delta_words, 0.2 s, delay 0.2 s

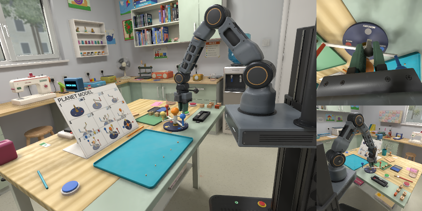R 124 335 1015, 0 100 0, 65 0 -76, 18. Base. Camera 437, -2 28 96, 100 8 0

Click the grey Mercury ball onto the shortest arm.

R right 0 tipaway 0 open 13 B500500500
